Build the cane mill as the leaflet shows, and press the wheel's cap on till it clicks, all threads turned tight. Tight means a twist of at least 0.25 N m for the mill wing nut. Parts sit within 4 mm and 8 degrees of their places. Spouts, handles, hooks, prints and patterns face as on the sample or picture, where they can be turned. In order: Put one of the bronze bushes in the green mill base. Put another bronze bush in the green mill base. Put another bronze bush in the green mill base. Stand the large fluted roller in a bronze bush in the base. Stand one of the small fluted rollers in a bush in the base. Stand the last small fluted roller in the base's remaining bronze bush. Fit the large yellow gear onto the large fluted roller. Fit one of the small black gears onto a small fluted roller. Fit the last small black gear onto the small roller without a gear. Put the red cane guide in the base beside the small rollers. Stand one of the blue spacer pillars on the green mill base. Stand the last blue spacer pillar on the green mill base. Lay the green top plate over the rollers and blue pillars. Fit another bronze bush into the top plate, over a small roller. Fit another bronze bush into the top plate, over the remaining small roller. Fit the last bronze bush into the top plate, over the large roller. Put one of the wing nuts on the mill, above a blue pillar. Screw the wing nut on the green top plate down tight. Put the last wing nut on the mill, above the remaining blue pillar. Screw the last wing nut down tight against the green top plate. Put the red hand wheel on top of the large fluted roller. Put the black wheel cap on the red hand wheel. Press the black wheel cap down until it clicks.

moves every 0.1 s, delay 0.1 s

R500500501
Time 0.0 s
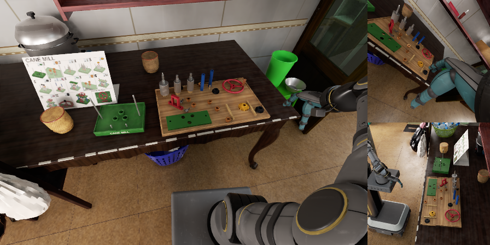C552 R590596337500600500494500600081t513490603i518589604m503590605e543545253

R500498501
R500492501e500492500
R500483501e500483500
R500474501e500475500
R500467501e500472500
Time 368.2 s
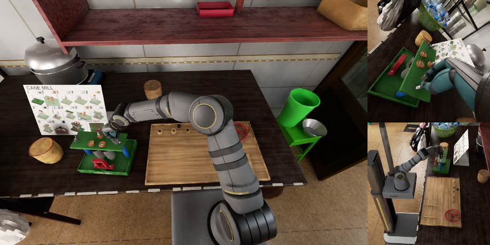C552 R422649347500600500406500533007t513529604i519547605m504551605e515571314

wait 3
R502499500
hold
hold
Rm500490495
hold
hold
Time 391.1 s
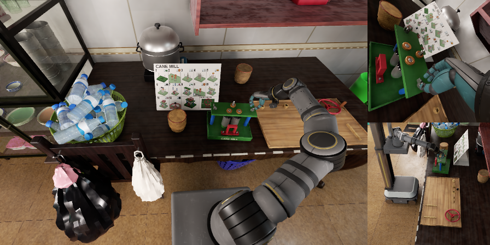C552 R588654396500600500443500582016t513525605i518553605m503554605e586597301

R500507502500504501500
R499507501500504500500
R499507501500504500500
R500506501500508500500
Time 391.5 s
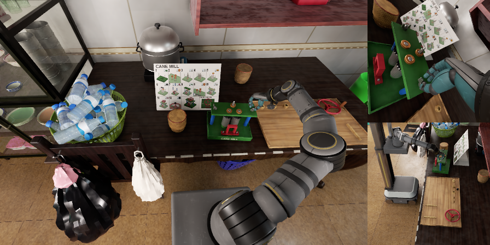C552 R588657396500600500447500585016t513525605i518553605m503554605e586597301

R500503501500514500500
R500501501500520500500
R500500501500523500500
R500500501500525500500
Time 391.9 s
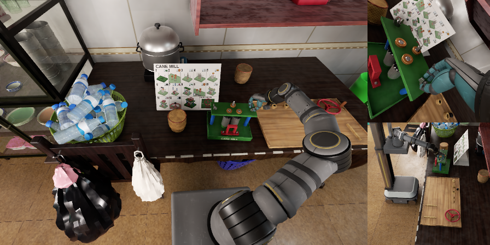C552 R588658397500600500464500593016t513525605i518553605m503554605e586592299

R500499501500525500500
R499499501500526500500
R499499501500525500500
R499500501500525500500
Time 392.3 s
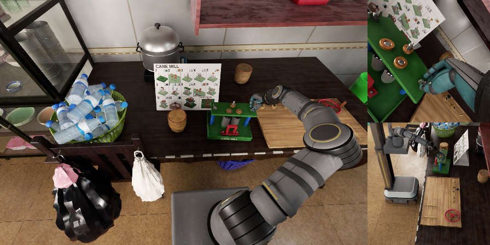C552 R588658397500600500489500599016t513525605i518553605m503554605e582585299

R500500502500525500500
R500499502500526500500e469478513
R500499502500526500500
R500499501500525500500
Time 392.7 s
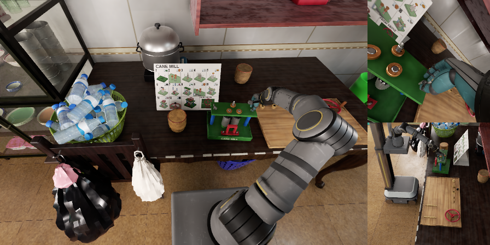C552 R588658397499600500522500598017t512525605i518553605m503554605e571575303

R501499501500525499500
R501499501500526499500t502501500m500499500
R501499501500526500500m500498500
R501498501500526500500
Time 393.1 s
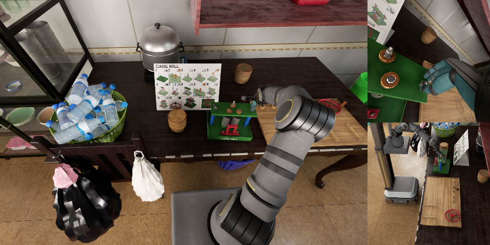C552 R588658398500600500546500589018t511524605i518553605m504555606e562572307

R502499501500526500500t504502499m500497499
R501499501500526499500t504503499
R501499500500526499500t505503499m499496499
R501499500500526500500t505504499
